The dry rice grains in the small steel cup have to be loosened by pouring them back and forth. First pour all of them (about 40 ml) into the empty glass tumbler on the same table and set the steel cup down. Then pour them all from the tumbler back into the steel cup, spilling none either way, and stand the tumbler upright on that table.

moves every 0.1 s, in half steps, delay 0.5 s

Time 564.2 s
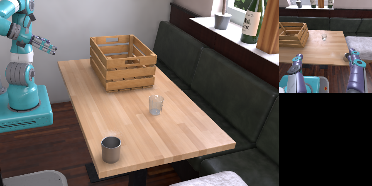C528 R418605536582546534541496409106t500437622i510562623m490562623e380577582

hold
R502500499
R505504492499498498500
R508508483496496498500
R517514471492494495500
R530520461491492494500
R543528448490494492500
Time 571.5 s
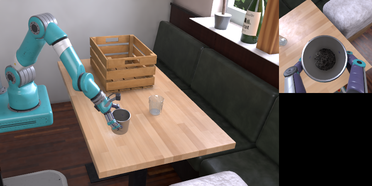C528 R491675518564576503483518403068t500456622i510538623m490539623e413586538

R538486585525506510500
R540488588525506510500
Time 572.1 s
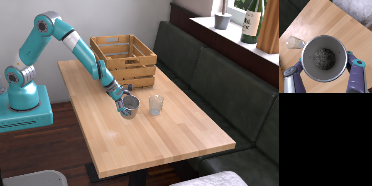C528 R500671539558580516475535410068t500456622i510538623m490539623e416586546

R540500588524506509500
R540504588524506509500
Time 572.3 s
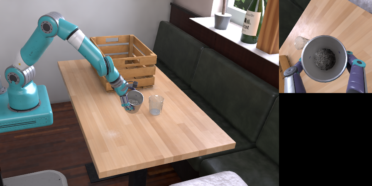C528 R505669551554581523471543415068t500456622i510538623m490539623e421588550

R540506588524506509500
R540508588524506509500
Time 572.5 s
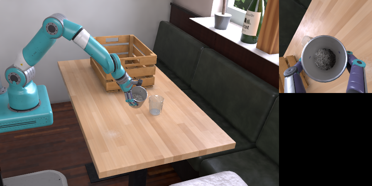C528 R509669559552581527468548418068t500456622i510538623m490539623e422589551

R539512587524506509500
R536516583522506510500
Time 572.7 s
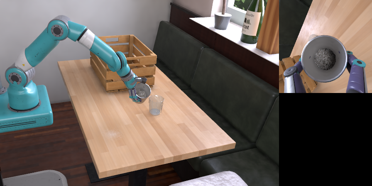C528 R513669568550581532464553423068t500456622i510538623m490539623e426592554

R535516577522504510500
R527514561519504507500
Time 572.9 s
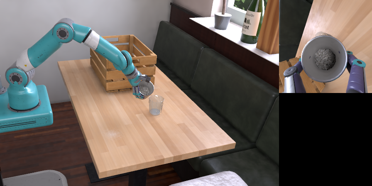C528 R517670578547579538460558429068t500456622i510538623m490539623e430595557

R520512544515504505500
R511508526510502501500
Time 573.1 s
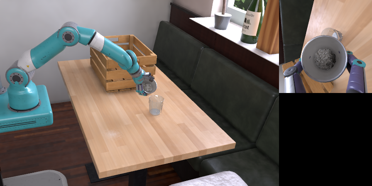C528 R521671587545578543457562434068t500456622i510538623m490539623e434600560

R507504512506502499500
hold
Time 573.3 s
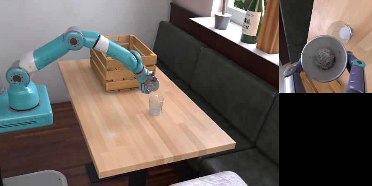C528 R525673596543576548453565440068t500456622i510538623m490539623e438605563

hold
hold
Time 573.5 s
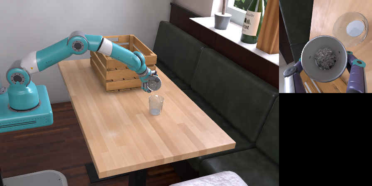C528 R527674602541575552450566444068t500456622i510538623m490539623e441611566

hold
R500500500
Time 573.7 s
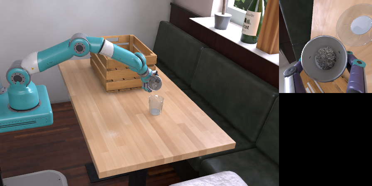C528 R528675605541573554450568447068t500456622i510538623m490539623e442613567

hold
hold
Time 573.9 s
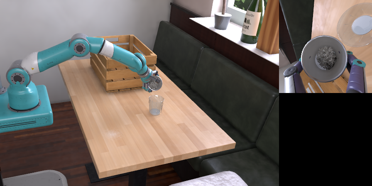C528 R529675605542573554449568447068t500456622i510538623m490539623e443614567

hold
R501498495508502505500
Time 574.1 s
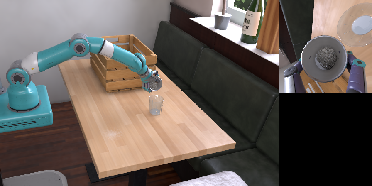C528 R529675605542573554450569448068t500456622i510538623m490539623e443614567

R504496491514504508500
R507496484526506512500
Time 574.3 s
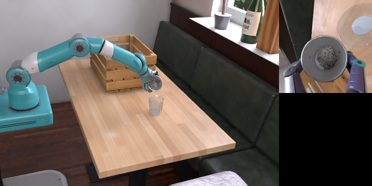C528 R529675605542573554450569448068t500456622i510538623m490539623e443614567

R506496482535510516500
R508498479539512518500
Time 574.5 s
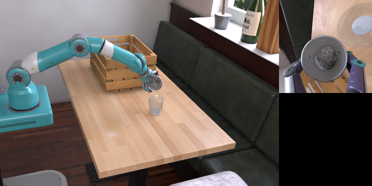C528 R529675605542573554450569448068t500456622i510538623m490539623e443614567

R508500479539512518500
R506504480535510516500
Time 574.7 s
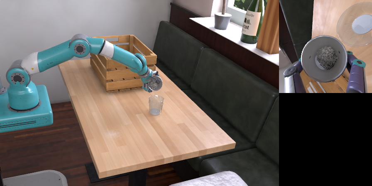C528 R529675605541572556448569450068t500456622i510538623m490539623e443614566

R506502482532508514500
R504502488525506510500t500530495i500476496m500476496
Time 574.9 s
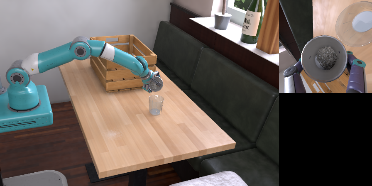C528 R530675603539567563443571459068t500456622i510538623m490539623e444616564

R502502492521506511500
R502502492520506509500
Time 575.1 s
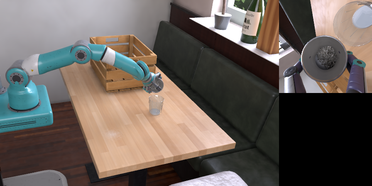C528 R530674601538561570436572472068t500456622i510538623m490539623e446619561

R502500492519504507500
R502502492516504507500
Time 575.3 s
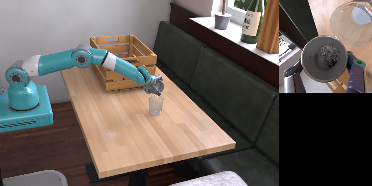C528 R531675599537554576431571484068t500456622i510538623m490539623e447623558

R502502492517506508500
R502502492517506508500
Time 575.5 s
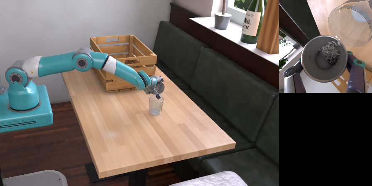C528 R532675598537548579428569492068t500456622i510538623m490539623e448626556

R502500492519504507500
R502502492519504507500
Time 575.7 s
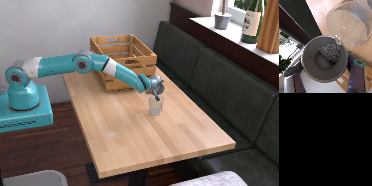C528 R532675597537544582426567498068t500457622i510538623m490540623e449628555

R502502492517504508500
R502500492516506507500
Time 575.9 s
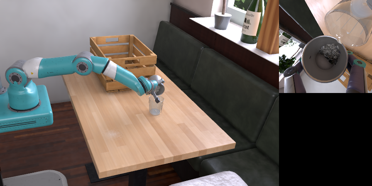C528 R532675597538540584424565503068t500457622i510539623m490540623e449629554

R500502493516506507500
R500500493517504508500
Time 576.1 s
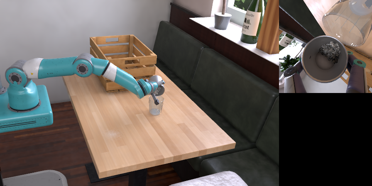C528 R532675596538536585422562509068t500457622i510539623m490540623e449631553

R500500493519504507500
R500500493519506507500
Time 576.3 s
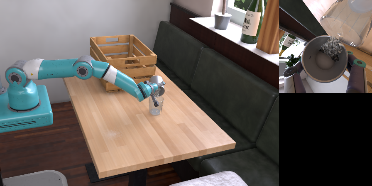C528 R533675595538531587420559514068t500457622i510539623m490540623e450633552

R500500493517506508500
R500500493513504506500
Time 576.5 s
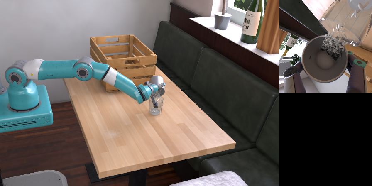C528 R533675594540527588419556519068t500457622i510539623m490540623e450635551

R500500496509502504500
hold
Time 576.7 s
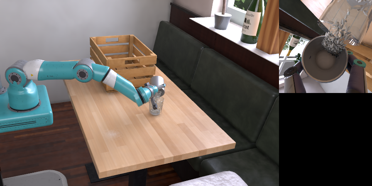C528 R533675593540523589418552524068t500457622i510539623m490540623e450636550

hold
hold
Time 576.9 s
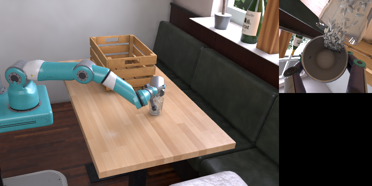C528 R533675593542518589417548529068t500457622i510539623m490540623e450637550

R499500498501500502500
hold
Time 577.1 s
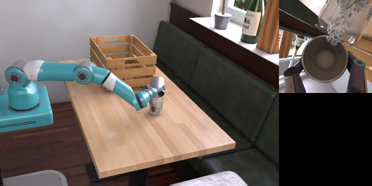C528 R533675592542515589416545532068t500457622i510538623m490540623e450638549

R500500500500500500500
hold
